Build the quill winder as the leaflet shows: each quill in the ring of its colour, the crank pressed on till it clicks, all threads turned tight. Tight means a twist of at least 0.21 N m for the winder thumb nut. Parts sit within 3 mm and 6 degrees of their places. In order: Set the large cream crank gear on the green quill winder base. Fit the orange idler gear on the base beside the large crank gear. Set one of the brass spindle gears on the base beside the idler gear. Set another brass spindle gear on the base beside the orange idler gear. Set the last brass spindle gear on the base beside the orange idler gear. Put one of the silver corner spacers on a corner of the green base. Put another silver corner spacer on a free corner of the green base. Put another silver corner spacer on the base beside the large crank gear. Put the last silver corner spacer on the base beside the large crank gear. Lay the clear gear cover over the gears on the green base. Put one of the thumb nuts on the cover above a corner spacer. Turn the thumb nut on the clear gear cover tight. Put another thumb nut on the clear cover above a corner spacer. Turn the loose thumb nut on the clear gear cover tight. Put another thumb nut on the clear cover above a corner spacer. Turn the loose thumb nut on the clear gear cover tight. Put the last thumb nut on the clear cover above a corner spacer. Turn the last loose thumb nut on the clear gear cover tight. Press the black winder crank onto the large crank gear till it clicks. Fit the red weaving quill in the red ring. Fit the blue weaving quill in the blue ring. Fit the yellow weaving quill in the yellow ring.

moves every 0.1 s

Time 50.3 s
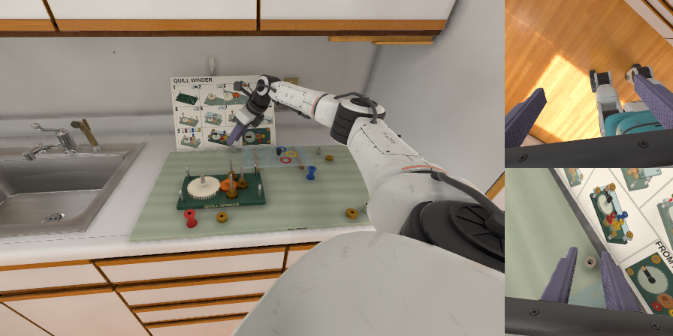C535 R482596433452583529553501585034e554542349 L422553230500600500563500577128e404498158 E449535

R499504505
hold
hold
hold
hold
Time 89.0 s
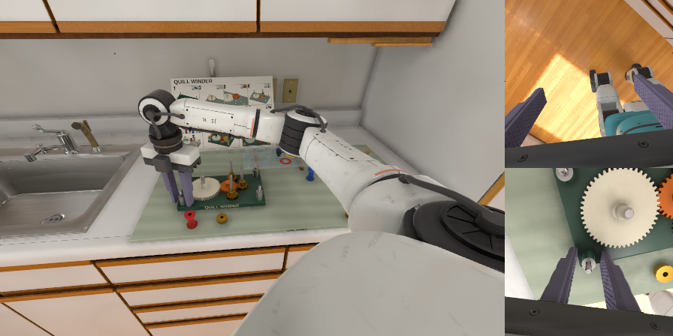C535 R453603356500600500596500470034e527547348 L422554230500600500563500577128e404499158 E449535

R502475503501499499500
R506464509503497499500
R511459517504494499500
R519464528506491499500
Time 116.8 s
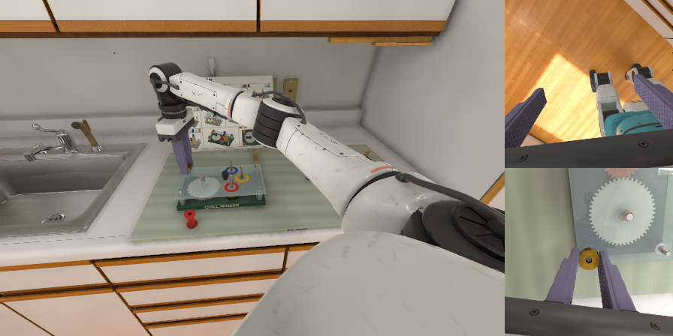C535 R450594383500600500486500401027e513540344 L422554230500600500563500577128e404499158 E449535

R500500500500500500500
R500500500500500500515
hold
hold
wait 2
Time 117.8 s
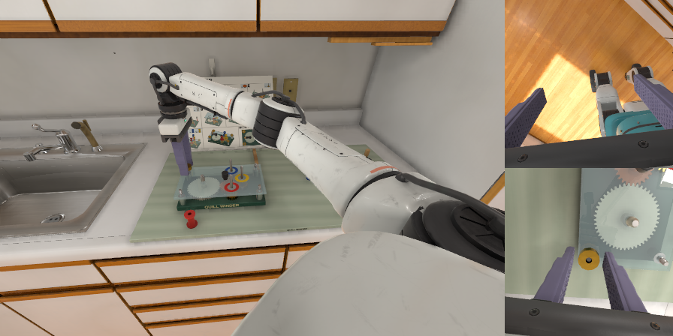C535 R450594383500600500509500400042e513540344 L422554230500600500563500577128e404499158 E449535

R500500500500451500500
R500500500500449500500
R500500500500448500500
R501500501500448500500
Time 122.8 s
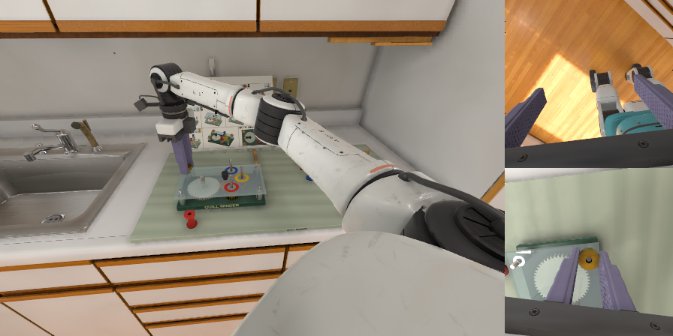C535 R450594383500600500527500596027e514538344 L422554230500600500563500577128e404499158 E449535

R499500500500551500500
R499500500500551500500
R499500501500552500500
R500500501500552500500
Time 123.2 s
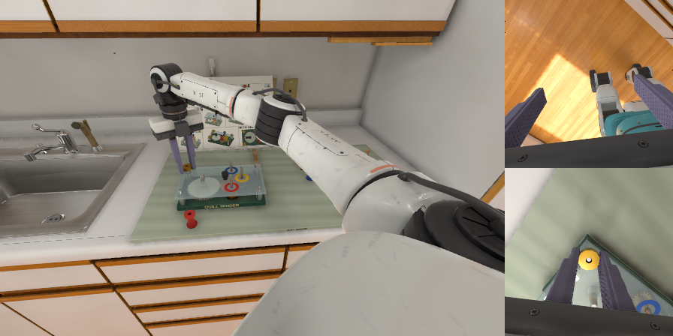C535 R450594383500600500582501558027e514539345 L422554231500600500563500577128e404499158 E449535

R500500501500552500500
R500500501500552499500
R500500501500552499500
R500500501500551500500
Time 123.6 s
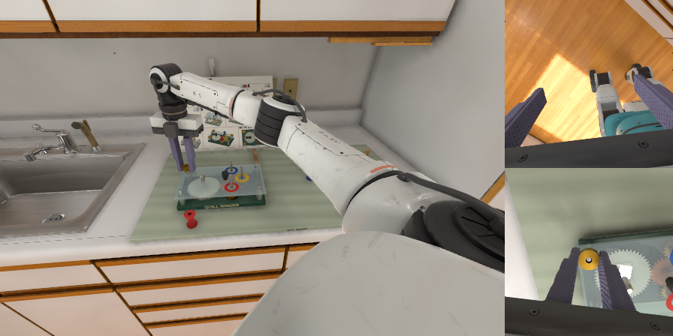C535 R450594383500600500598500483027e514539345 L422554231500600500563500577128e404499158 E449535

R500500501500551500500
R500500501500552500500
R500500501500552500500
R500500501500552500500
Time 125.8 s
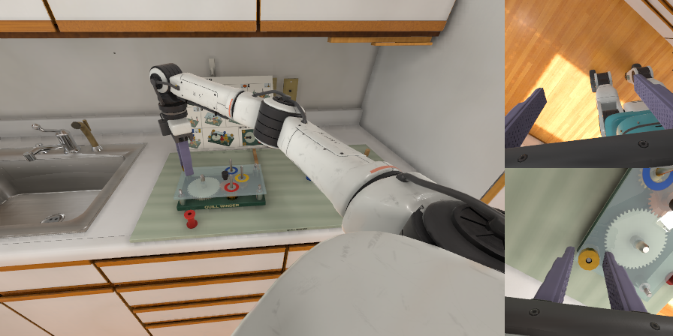C535 R450595383500600500557500418042e514540344 L422554230500600500563500577128e404499158 E449535

R500500500500446500500
R500500500500446500500
R500500500500446500500
R500500500500446500500
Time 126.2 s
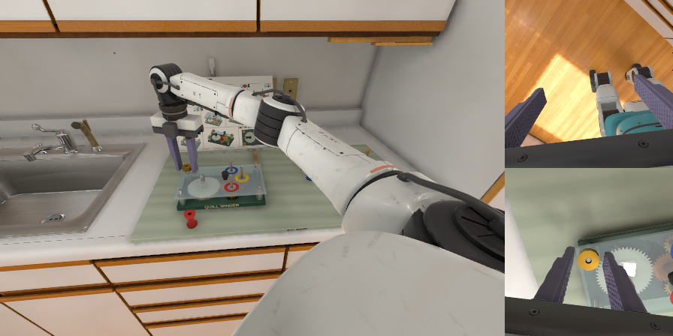C535 R450595383500600500597500476042e514539344 L422554230500600500563500577128e404499158 E449535

R499500500500446500500
R499500500500446500500
R500499501500446500500
R500499501500446500500
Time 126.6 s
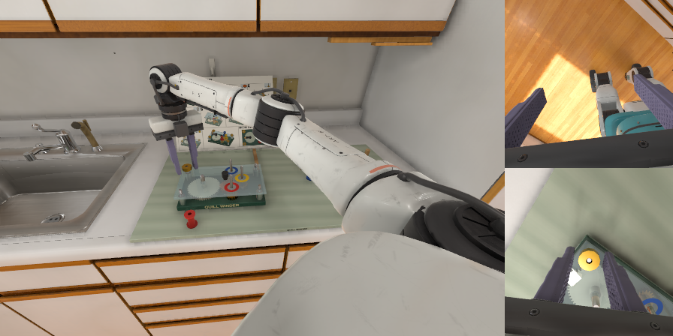C535 R450595383500600500578500563042e513538344 L422554230500600500563500577128e404499158 E449535

R500500500500446501500
R500500499500445501500
R501500500500445500500
R500500500500446500500
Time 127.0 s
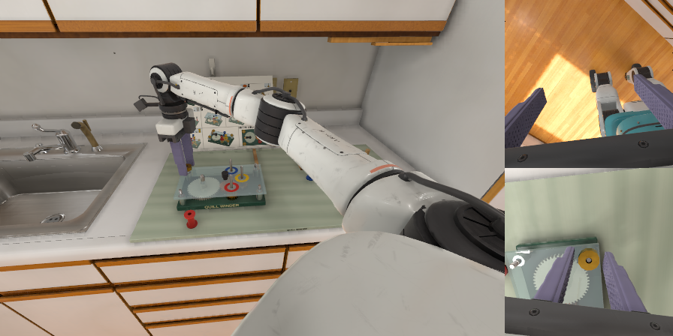C535 R450594383500600500506500600042e514538344 L422554230500600500563500577128e404499158 E449535

R500501500500446500500
R500500500500446500500
R500500500500446500500
R500500500500446500500
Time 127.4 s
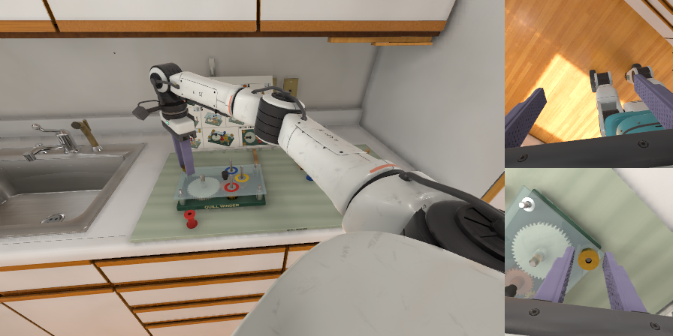C535 R450594383500600500431500572042e514538344 L422554230500600500563500577128e404499158 E449535

R500500500500446500500
R500500500500446500500
R500500500500446500500
R500500500500446500500
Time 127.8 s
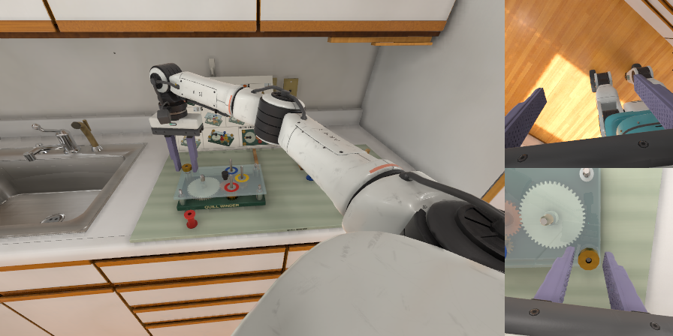C535 R450595383500600500400500509042e514537344 L422554230500600500563500577128e404499158 E449535

R500500500500450500500
R500500500500469500500
R500500500500489500500
hold
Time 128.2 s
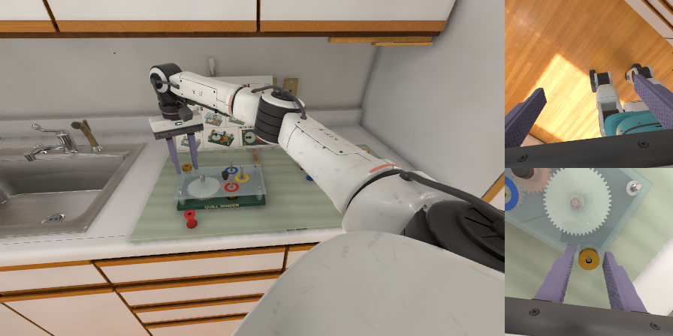C535 R450595383500600500412500452042e514537344 L422554230500600500563500577128e404499158 E449535

hold
R500500500500500500460
R500500500500500500460
R500500500500500500460
hold
R500500500500500500470
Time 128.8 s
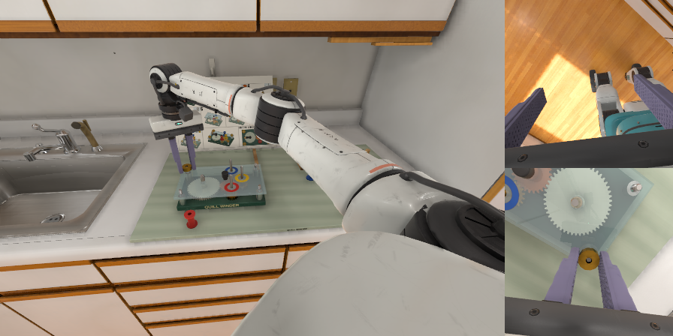C535 R450595383500600500412500452028e514537344 L422554230500600500563500577128e404499158 E449535

hold
R500500500500504500500
R500500500500523500500
R500500500500542500500
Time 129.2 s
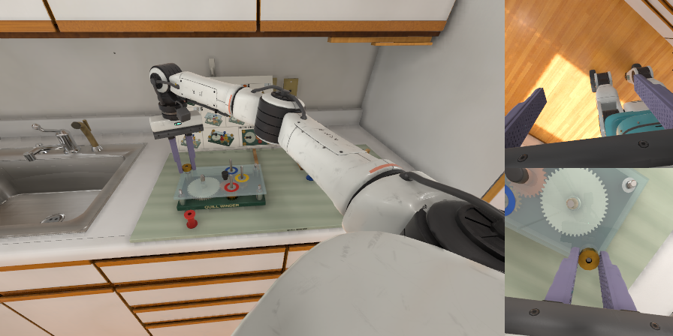C535 R450595383500600500406500465028e514537344 L422554230500600500563500577128e404499158 E449535

R500500500500551500500
R500500500500553500500
R500500500500553500500
R500500500500553500500
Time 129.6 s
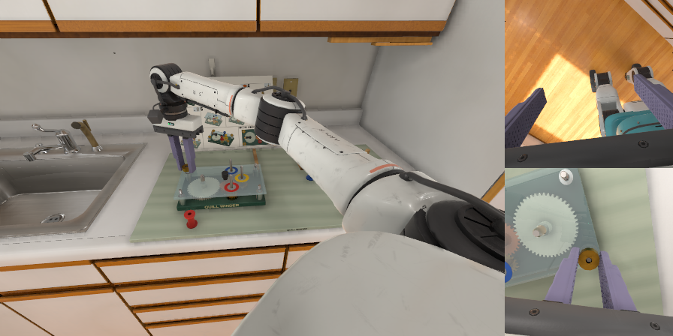C535 R450595383500600500406500533028e514538344 L422554230500600500563500577128e404499158 E449535

R500500500500553500500
R500500500500553500500
R500500500500553500500
R500500500500553500500
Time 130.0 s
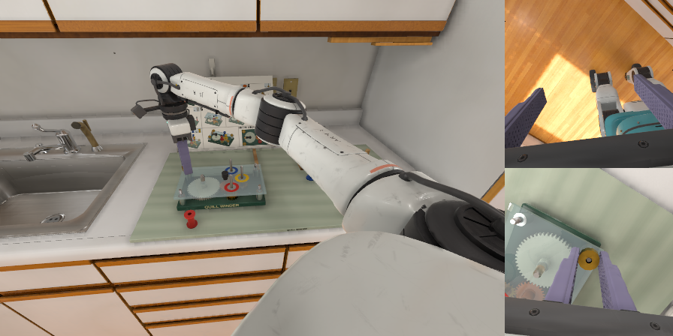C535 R450595383500600500468500595028e514538345 L422554230500600500563500577128e404499158 E449535

R500500500500553500500
R500500500500553500500
R500500500500553500500
R500500500500553500500
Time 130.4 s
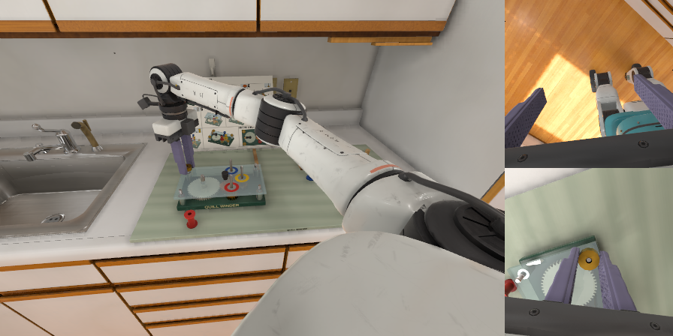C535 R450595383500600500546500589028e514538345 L422554230500600500563500577128e404499158 E449535

R500500500500553500500
R500500500500553500500
R500500500500554500500
R500500501500554500500
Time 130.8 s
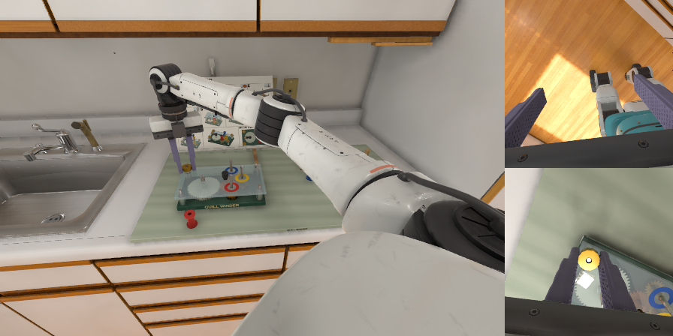C535 R450595383500600500593500538028e514539344 L422554230500600500563500577128e404499158 E449535

R500500501500553500500
R500500501500553500500
R500500501500553500500
R500500501500553500500
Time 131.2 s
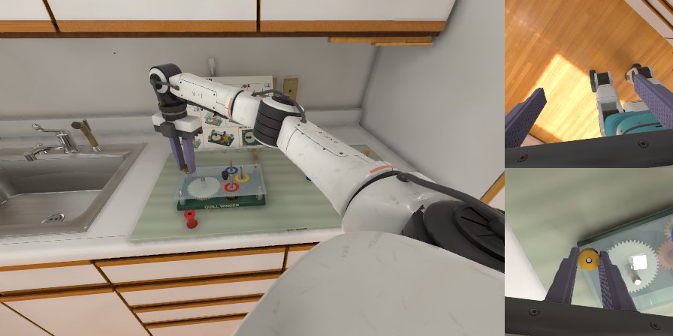C535 R450595383500600500587500450028e513539344 L422554231500600500563500577128e404499158 E449535

R500500500500553500500
R500500500500553500500
R500500500500554500500
R500500500500551500500
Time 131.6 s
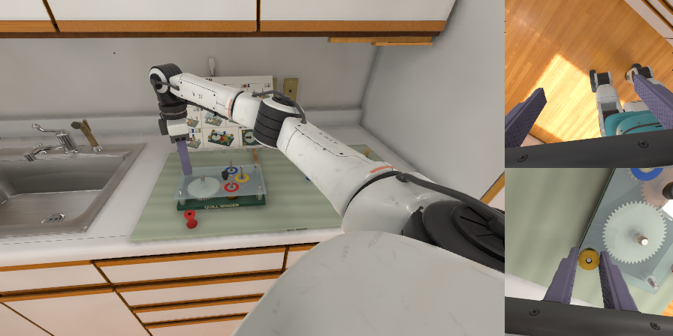C535 R450595383500600500525500403029e513540344 L422554230500600500563500577128e404499158 E449535

R500500500500532500500
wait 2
R500500500500501500500
hold
R500500500500501500515
hold
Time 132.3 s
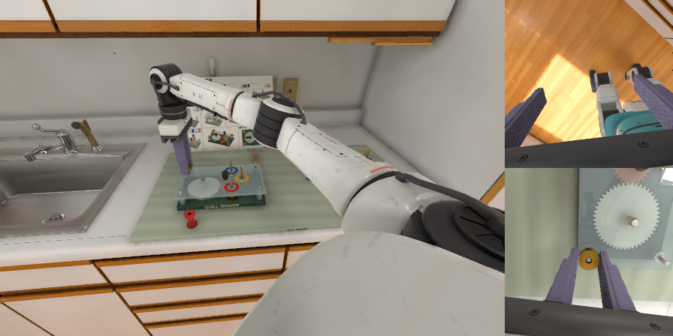C535 R450595383500600500498500400027e513540344 L422554230500600500563500577128e404499158 E449535

hold
hold
hold
hold
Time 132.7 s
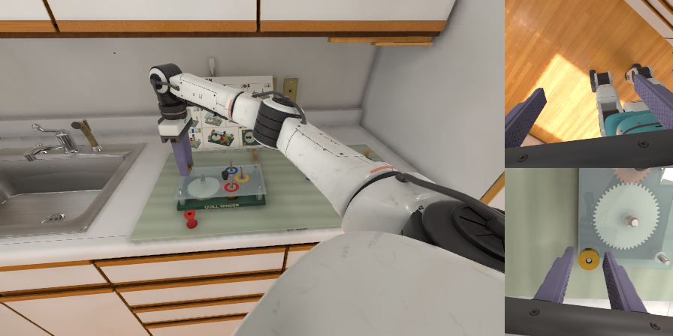C535 R450595383500600500497500400042e513540344 L422554230500600500563500577128e404499158 E449535

R500500500500497500500
R500500500500478500500
R500500500500459500500
R500500500500450500500
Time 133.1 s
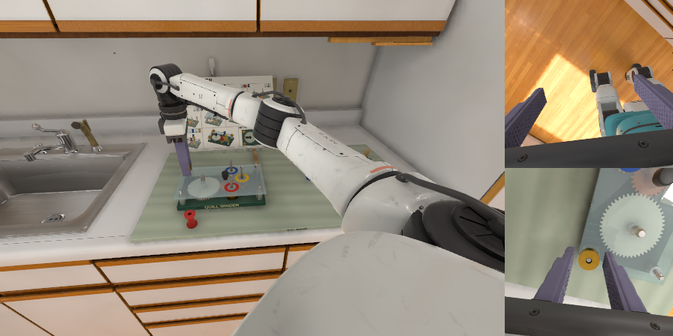C535 R450595383500600500529500404042e513540344 L422554230500600500563500577128e404499158 E449535

R500500500500449500500
R500500501500449500500
R500500501500448500500
R500500500500448500500
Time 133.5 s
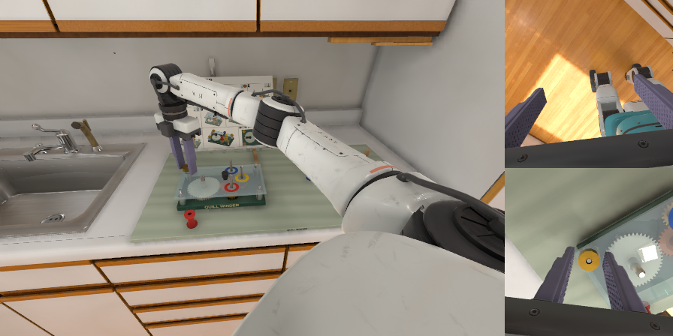C535 R450595383500600500583500444042e513539344 L422554230500600500563500577128e404499158 E449535

R500500499500452500500
R500500500500470500500
hold
hold
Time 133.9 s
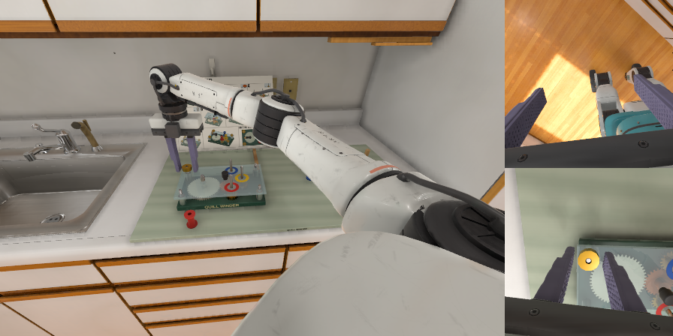C535 R450595383500600500600500497042e513539344 L422554230500600500563500577128e404499158 E449535

hold
R500500500500500500460
R500500500500500500460
R500500500500500500460
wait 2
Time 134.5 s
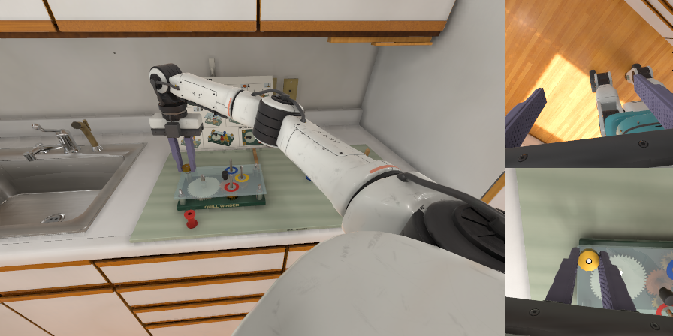C535 R450595383500600500600500497027e513539344 L422554230500600500563500577128e404499158 E449535

R500500500500500500472
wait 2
R500500500500509500500
R500500500500525500500
R500500500500537500500
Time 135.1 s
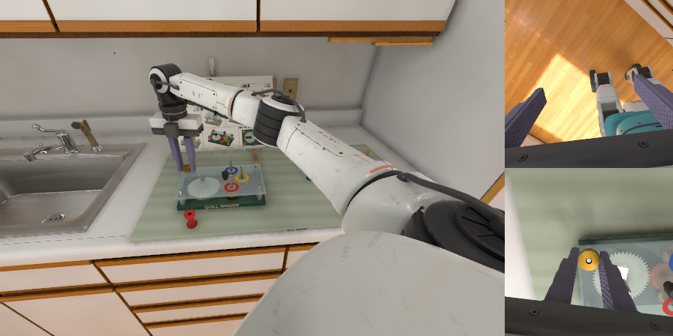C535 R450595383500600500598500481029e513539344 L422554230500600500563500577128e404499158 E449535

R500500500500541500500
R500500500500532500500
R500500500500516500500
hold
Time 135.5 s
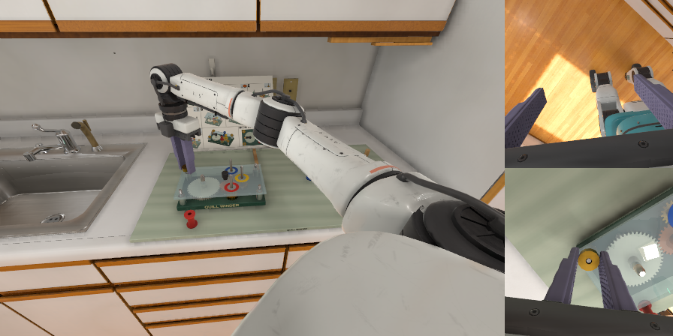C535 R450595383500600500581500441029e513539344 L422554230500600500563500577128e404499158 E449535

hold
R500500500500516500500
R500500500500533500500
R500500500500539500500
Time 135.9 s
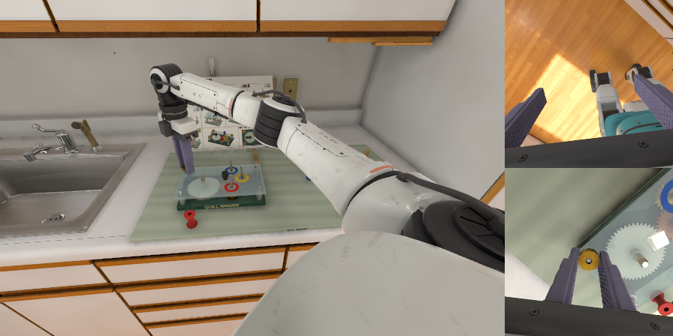C535 R450595383500600500569500428028e513540344 L422554230500600500563500577128e404499158 E449535

R500500500500538500500
R500500500500524500500
R500500500500509500500
hold
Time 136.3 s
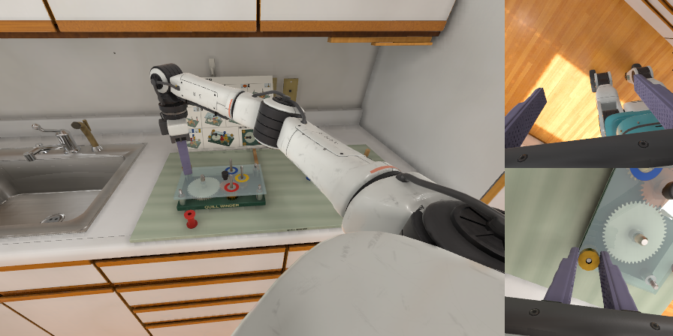C535 R450595383500600500534500406029e513540344 L422554230500600500563500577128e404499158 E449535

hold
R500500500500501500513
hold
hold
hold
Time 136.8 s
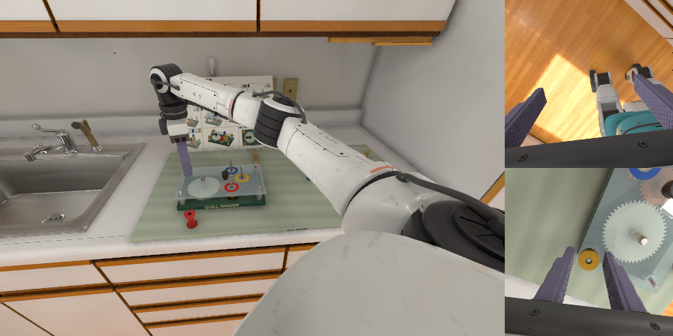C535 R450595383500600500533500406042e513540344 L422554230500600500563500577128e404499158 E449535

R500500500500496500500
R500500500500478500500
R500500500500459500500
R500500500500450500500
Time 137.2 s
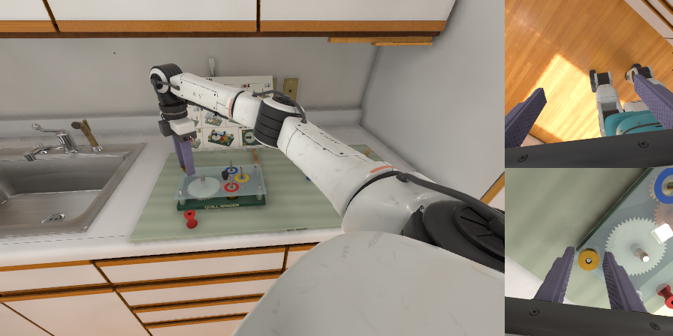C535 R450595383500600500569500427042e513540344 L422554230500600500563500577128e404499158 E449535

R500500500500449500500
R499500500500449500500
R499500500500448500500
R500500500500448500500
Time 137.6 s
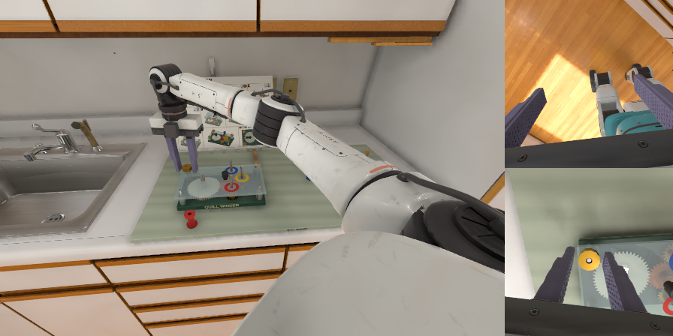C535 R450595383500600500600500497042e513539344 L422554230500600500563500577128e404499158 E449535

R500500500500452501500
R500500501500470501500
hold
hold
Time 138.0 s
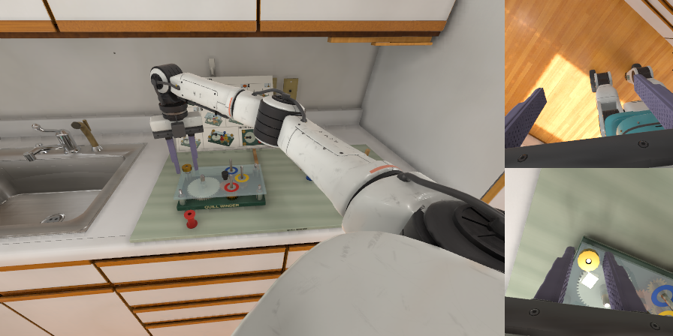C535 R450595383500600500594500533042e514539344 L422554230500600500563500577128e404499158 E449535

hold
R500499500500500500460
R500500500500500500460
R500500500500500500460
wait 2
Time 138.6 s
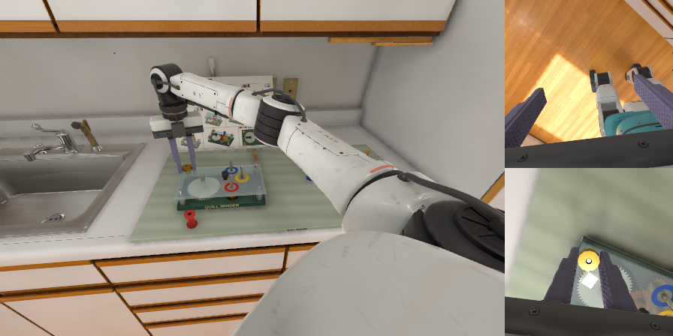C535 R450595383500600500594500533029e514539344 L422554230500600500563500577128e404499158 E449535

R500500500500500500471
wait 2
R500500500500509500500
R500500500500525500500
R500500500500536500500
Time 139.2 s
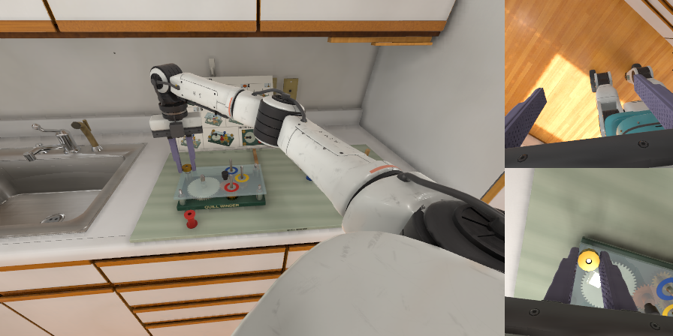C535 R450595383500600500597500524029e514539344 L422554230500600500563500577128e404499158 E449535

R500500500500539500500
R500500499500531500500
R500500499500515500500
R500500500
